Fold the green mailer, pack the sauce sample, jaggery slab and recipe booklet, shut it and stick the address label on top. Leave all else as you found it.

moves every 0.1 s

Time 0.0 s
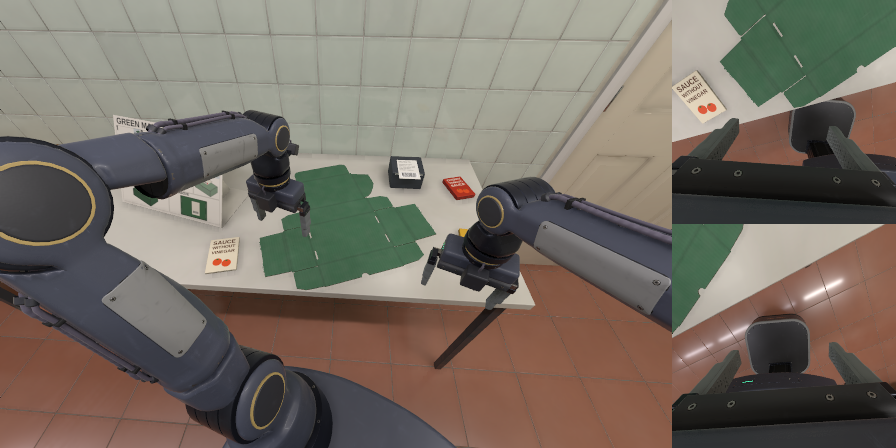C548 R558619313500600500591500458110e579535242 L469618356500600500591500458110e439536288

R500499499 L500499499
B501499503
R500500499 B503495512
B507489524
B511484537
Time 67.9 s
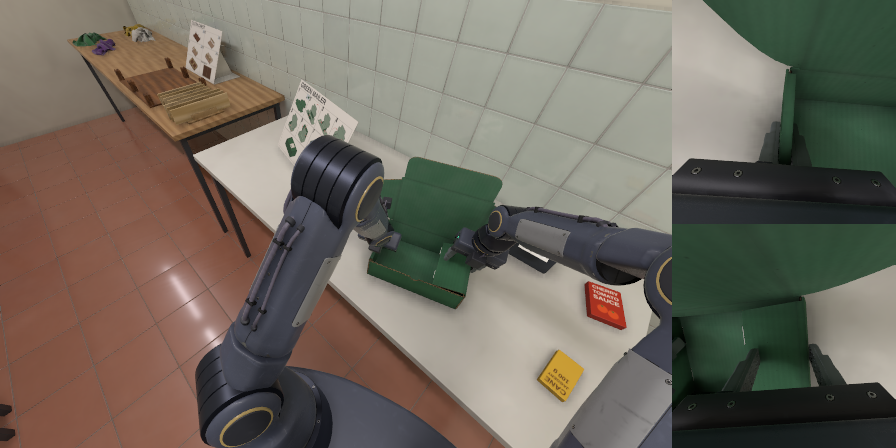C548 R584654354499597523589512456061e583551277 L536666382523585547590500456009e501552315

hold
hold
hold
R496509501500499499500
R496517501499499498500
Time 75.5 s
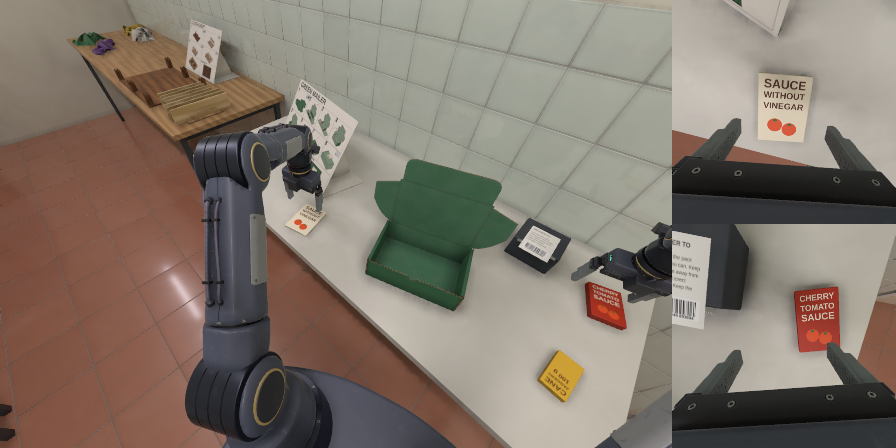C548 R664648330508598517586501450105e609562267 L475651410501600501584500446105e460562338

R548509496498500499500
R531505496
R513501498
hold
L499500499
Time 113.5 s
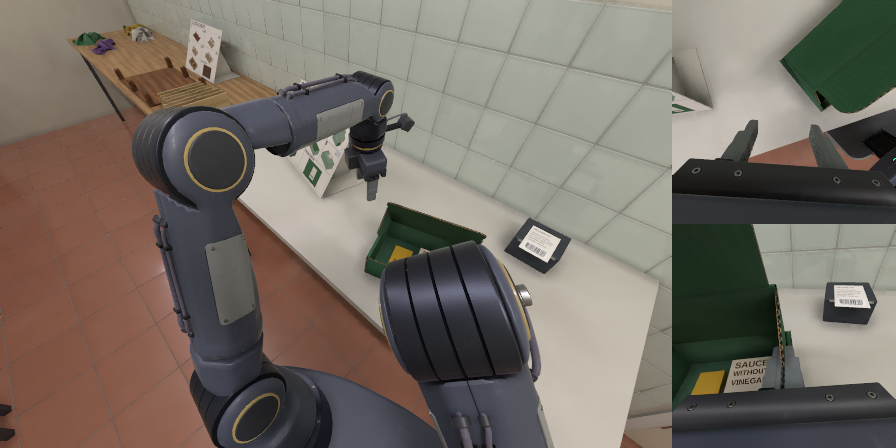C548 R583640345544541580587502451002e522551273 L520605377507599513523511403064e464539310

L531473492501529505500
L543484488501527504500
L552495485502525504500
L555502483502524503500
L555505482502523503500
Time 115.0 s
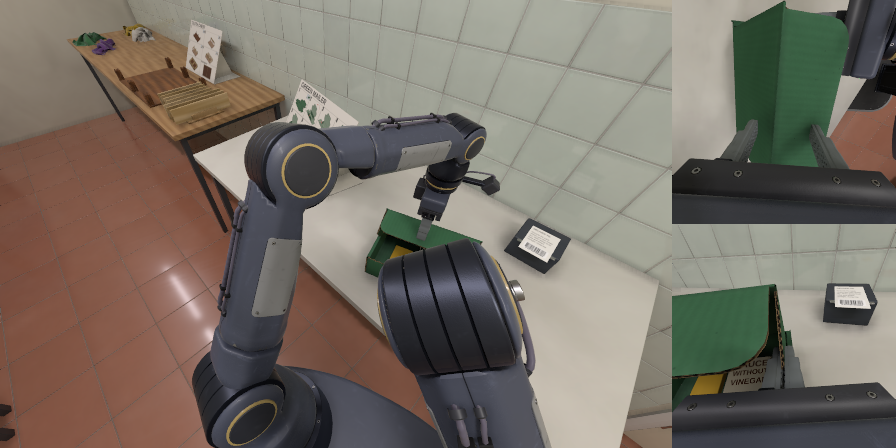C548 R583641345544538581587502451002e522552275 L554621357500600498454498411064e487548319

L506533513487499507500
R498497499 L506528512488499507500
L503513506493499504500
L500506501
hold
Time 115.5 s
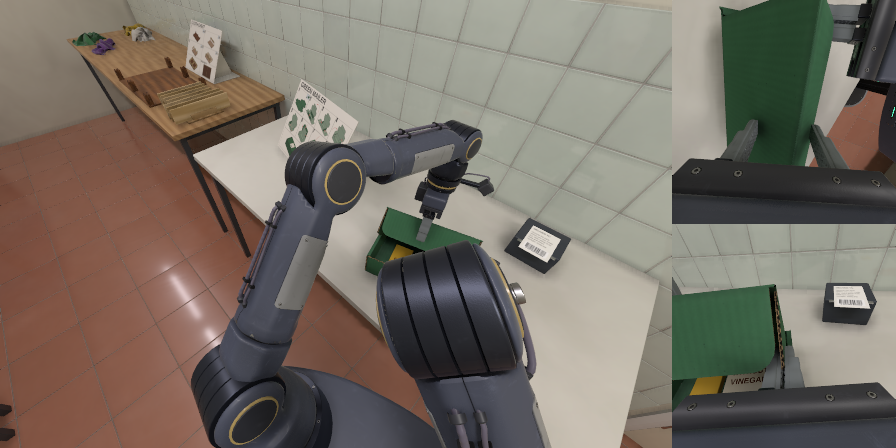C548 R583641345545540580587502451002e521551274 L555629361492598484455482412064e496559326

hold
R499498499500499501512
hold
hold
hold
hold
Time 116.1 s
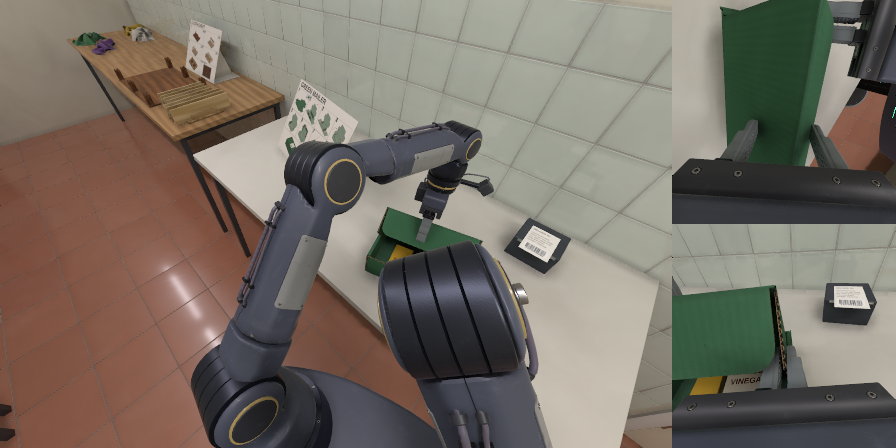C548 R583640345544540580587502451013e522551274 L555629361492598485455483412064e496559326

hold
R499500498 L499503500499500500500
R496502493 L499503501497500501500
R493504488e489504498 L500504501495499502500
R491507483e486506498 L499505501496499502500
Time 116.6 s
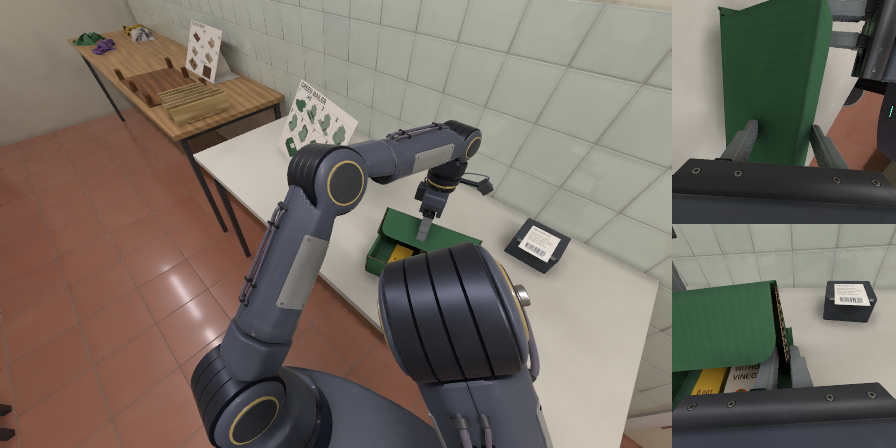C548 R582641343543540581588502452014e521551273 L556629361491598481455479413064e497561328

R493506481e490504498 L499507499
R505502476e505497499 L497509496504500499500
R519496473e522489501 L496512494509500496500
R532492468 L495514491513499494500
R537491467 L494517490515499493500
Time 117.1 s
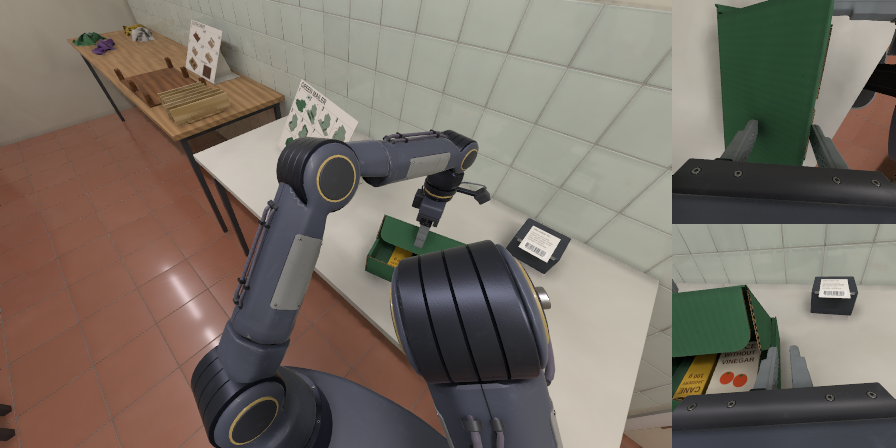C548 R587641330543540581588502452014e526548273 L555634359495600491454490412064e493555325

R526494477 L494518490517499492500
R510497491 L495517491517500491500
L495517493516500491500
L496516494514500492500
L497515495513500494500
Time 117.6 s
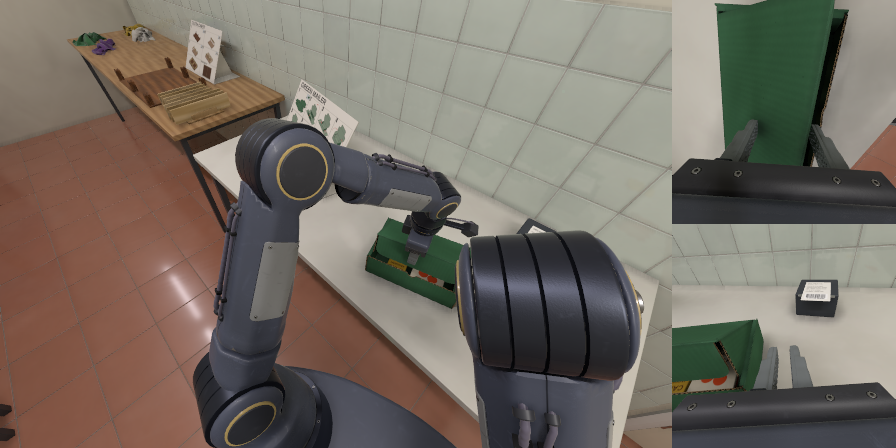C548 R593640325543540581588502452014e535545273 L552642355511597521456524413064e485545315

L498512496510500495500
L499507497506499497500
hold
hold
hold
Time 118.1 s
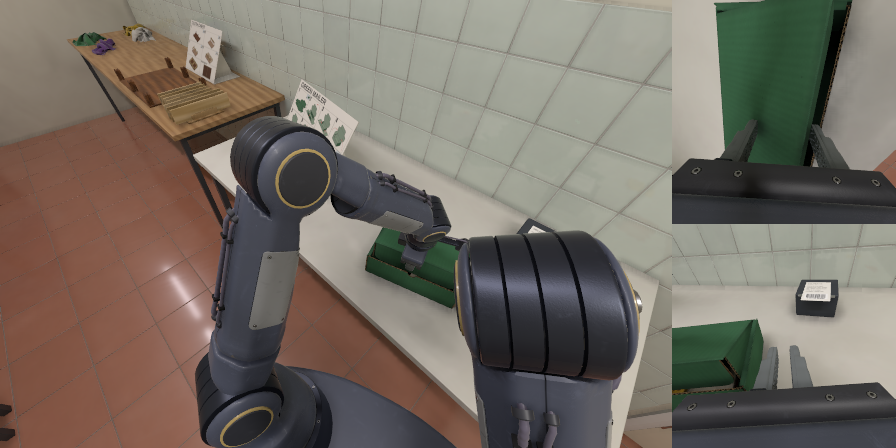C548 R593640325543540581588502452014e535545273 L552646354516594531458535416065e486543310

L498502495497500501520
L496504491495500502500
L495505491493500503500
L496504493492500504500
L497504494490500505500
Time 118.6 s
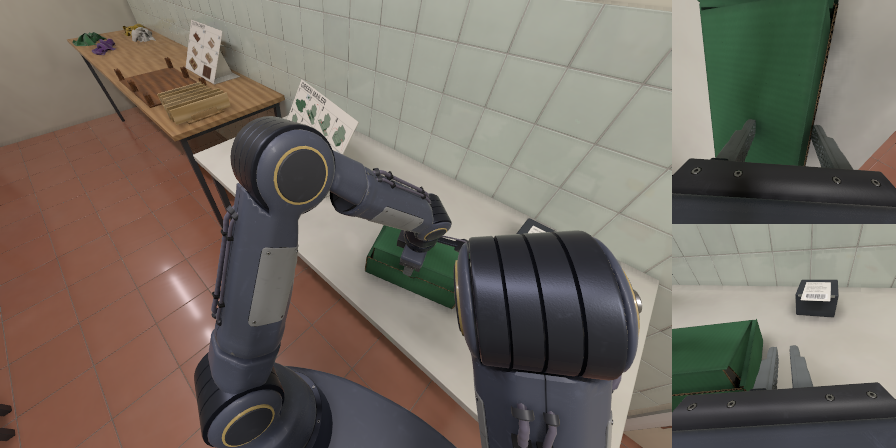C548 R593640325543540581588502452014e535545273 L550647352512596523456526414077e485544313

L498505495489500506500
L499507496490500505500
L499509496492500504500
L499509497494500502500
L500508498496500502500
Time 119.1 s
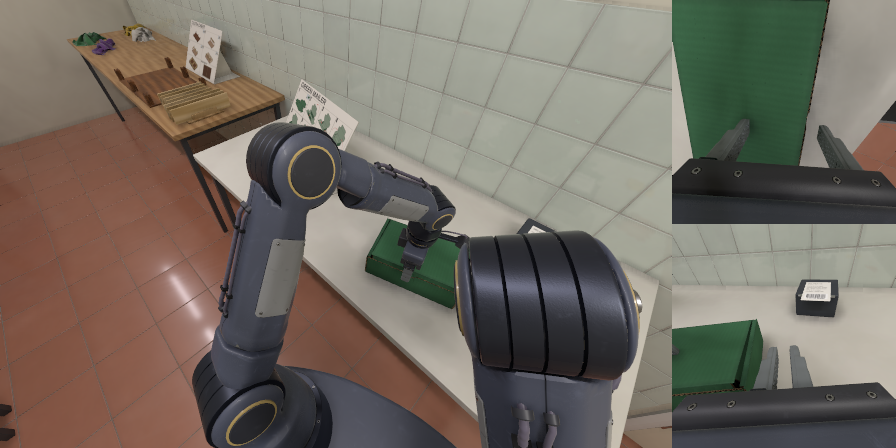C548 R593640325543540581587502452014e535545273 L550651350505599509455510411085e487548319

L500507499
L500505499
hold
hold
hold
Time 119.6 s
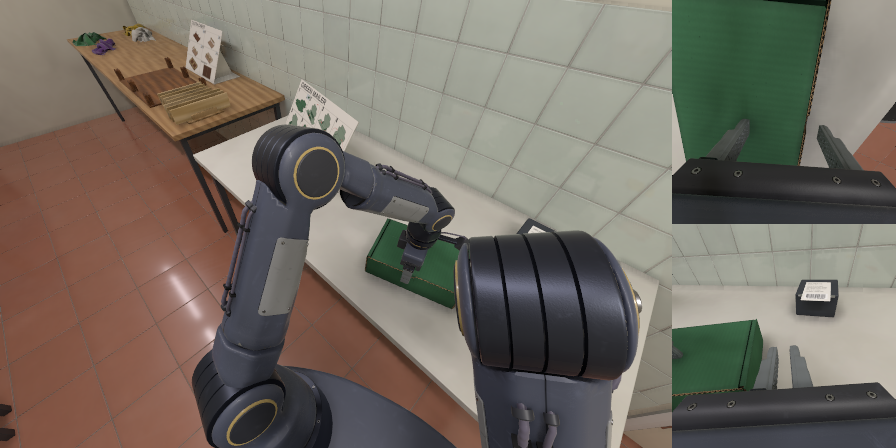C548 R593640325543540581587502452014e535545273 L550652350504600508455509411084e488549320

R511501506506503510522 L500494499500500500460
R523502512511505521500 L500486499500500500460
R531502515513505527500e568494503 L501473499500501500460
R529501514513504526500 L499466501
R528501514513505526500 L495465514498499501500
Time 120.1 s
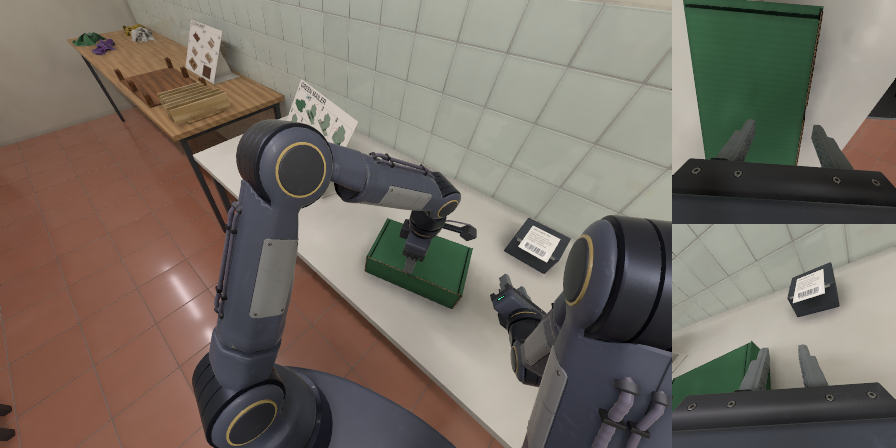C548 R605641331535539585575543449036e558543275 L549641351504600508455509411063e485547317

R528501514513506526500 L491472528497498501460
R528502514513505527500 L486481540496498502460
R527502514513505526500e540512501 L483488544496500502460
R527501514513505525500e534514503 L481493545496501502460
R528502515514505526500e533516503 L479493543497501502470
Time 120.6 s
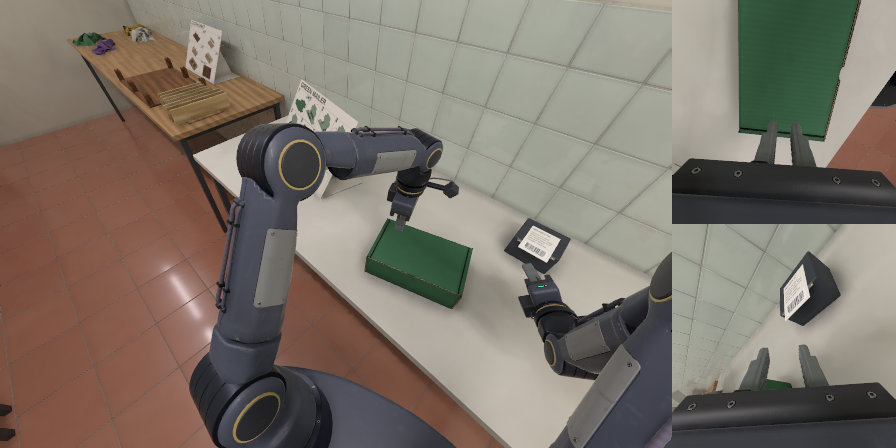C548 R620642339527532591541582459036e581548274 L542634372501600500455501411009e482551324

R528502514514505526500e533517501 L485496527
R527502513513505526500e531517501
R527501514513505526500e528517502
R526501513512505525500e525518503
R517501508508503516500e516513502
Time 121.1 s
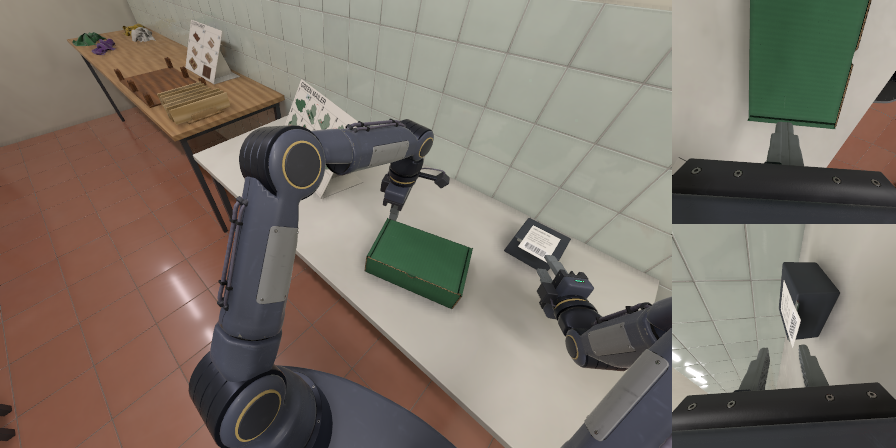C548 R634643346523522595496598478036e596557274 L539633377500600500455500411000e482553327

R506499503e507506501
hold
hold
hold
hold
R501508507506500499500
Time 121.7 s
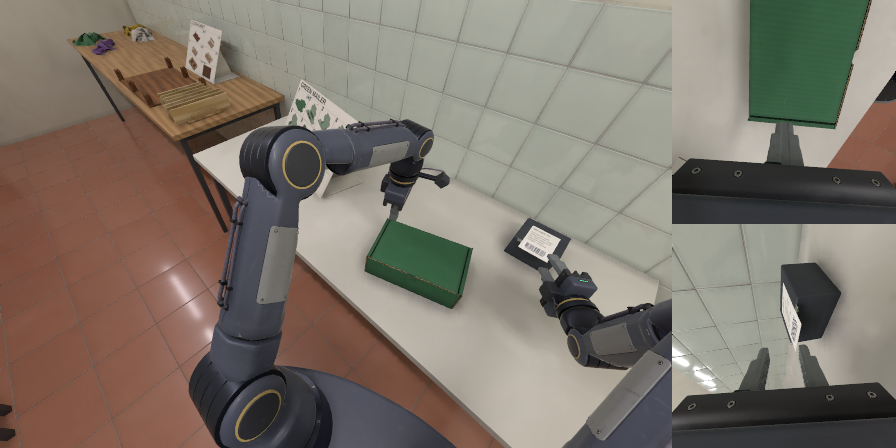C548 R635643347523520595495598480036e598558274 L539633377500600500455500411000e482553327

R503516514511501497500
R504521517514501497500
R503518516514500497500
R503511516509500498500
R504504517
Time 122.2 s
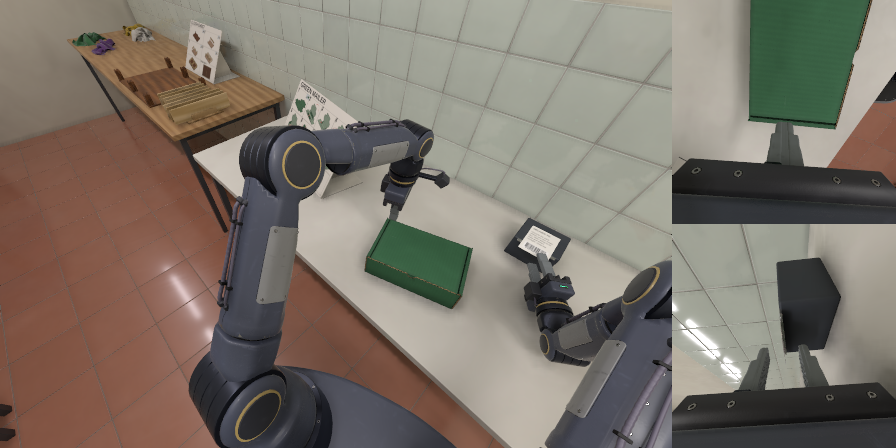C548 R637652356524500597499600500036e605576285 L539633376500600500455500411000e482553327

R503499519
R503499517
R502499511e496504506
hold
hold
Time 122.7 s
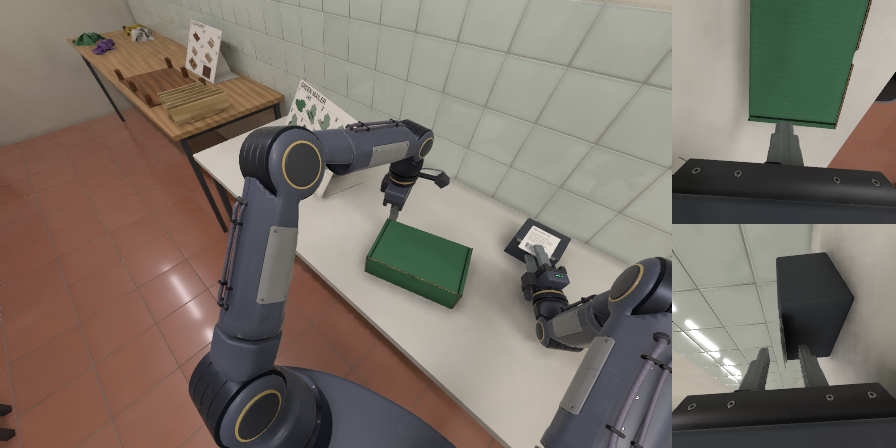C548 R639652362524500597499600500036e604578287 L539633376500600500455500411000e482553327

hold
R500499499500500499464
hold
R499499499500500500500
hold
hold
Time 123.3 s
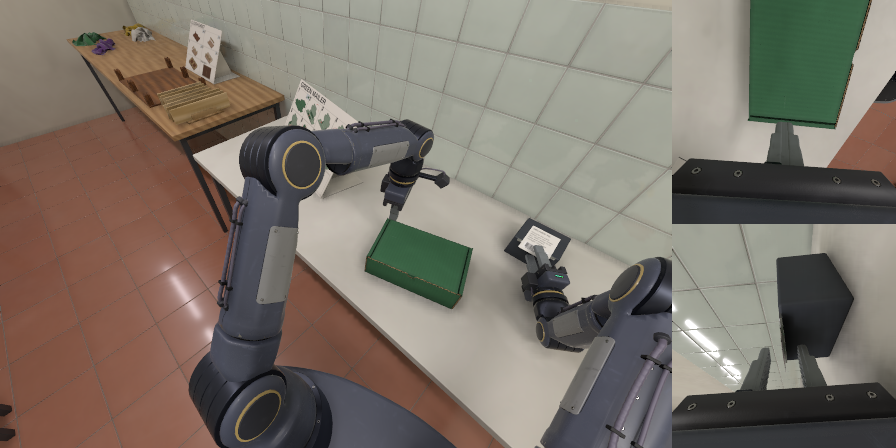C548 R639652362524501597499600500026e604578287 L539633376500600500455500411000e482553327

hold
hold
hold
R499500499
R497498497
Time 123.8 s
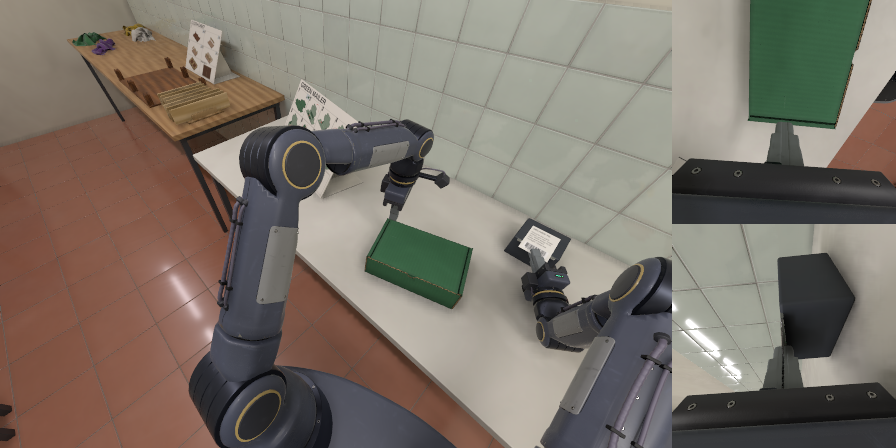C548 R639651362524500597500600500000e604578287 L539633376500600500455500411000e482553327

R493494493
R486487486
R483480482
R480473481
R477467480
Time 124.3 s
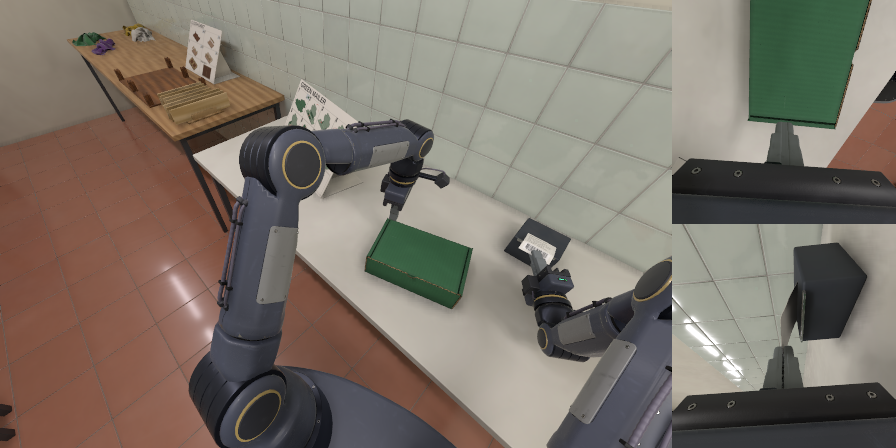C548 R631643354524501597499600500000e601569283 L539633376500600500455500411000e482553327

R470470483497498502500e482464480
R461475486494496504500
R454484492494495504500 L499499500
R451490495495494503500
R451495498497494502500
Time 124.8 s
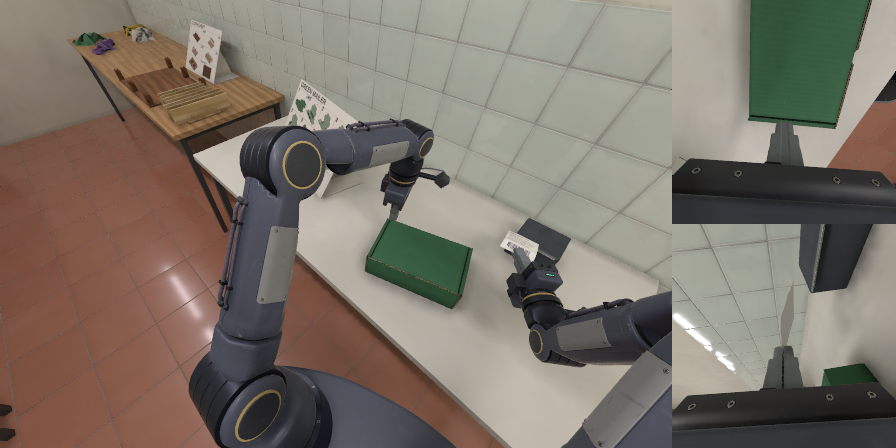C548 R610633349516510598494599491000e592553273 L539633377500600500455500411000e482553327

R450497498498494502500e483490500
R450499499498493502500e483493503
R448500499498493502500e483495504
R449501498499493502500e485497506
R449502498499493502500e484499509
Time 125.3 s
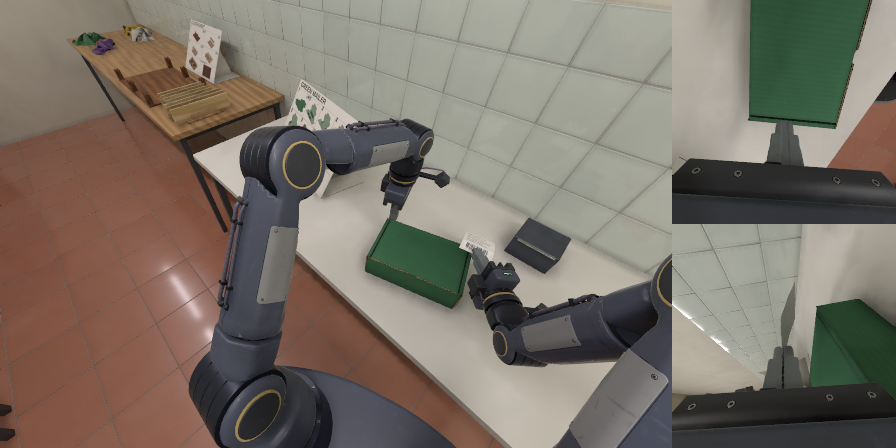C548 R584633349505514599492599487000e584549274 L539633377500600500455500411000e482553327

R451502498499493501500
R450503498499493501500
R451503497499492501500
R453504496500492501500
R469502497500495501500
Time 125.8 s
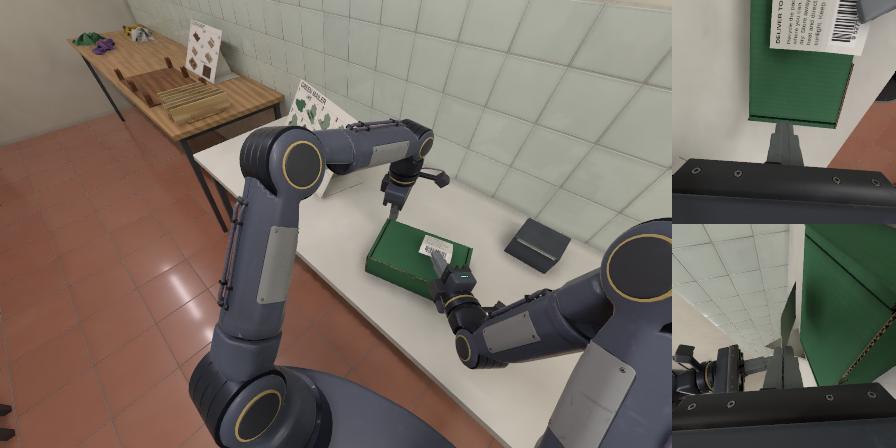C548 R559635348491515598492598484000e576550279 L539633377500600500455500411000e482553327

R488501498
hold
hold
hold
hold
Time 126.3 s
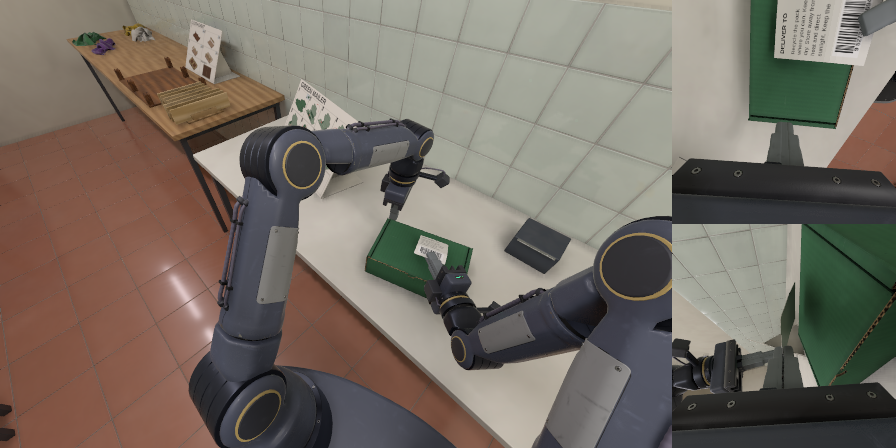C548 R558636348491515598492598484000e575550280 L539633377500600500455500411000e482553327

R500499500
hold
hold
R500499499
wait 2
R500507502500501500500e495507511 L517502494500501500500
R499515505 L534504488
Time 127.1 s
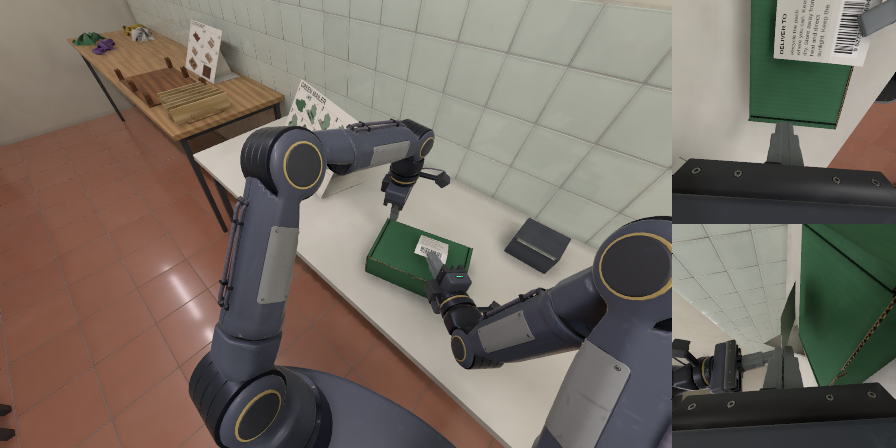C548 R559636348492515598491598484000e575551281 L542633376500600500455500411000e484554327

R499518505500501500500 L543506485500501500500
R500516502 L543505485
R499515499 L542506485500501500500
R499515498 L539509486
R500513499 L529521489
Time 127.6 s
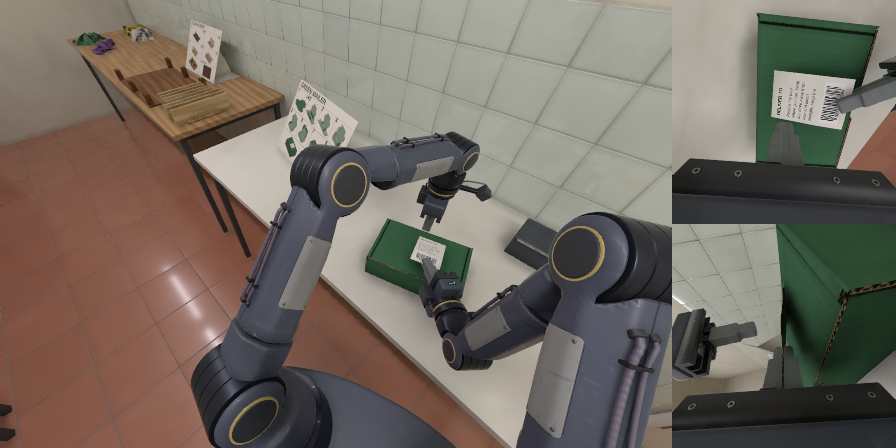C548 R558645350492515599491598484000e574559290 L563637369499600500453499412000e499562327

R500509499 L516531494
R499505499 L507531496
R499502499 L502524498
L500514499
L499510499
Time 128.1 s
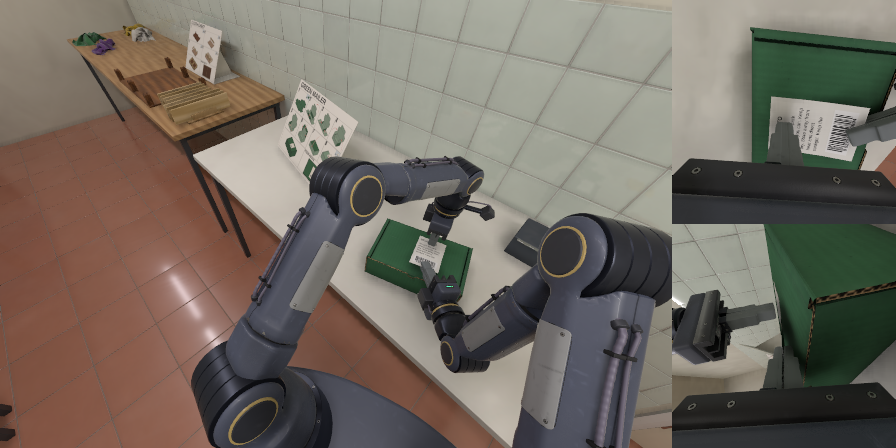C548 R558648349492515599491598484000e574562292 L568650367499600500453499411000e504567329

L499506500
L499504500
hold
L499504500
hold
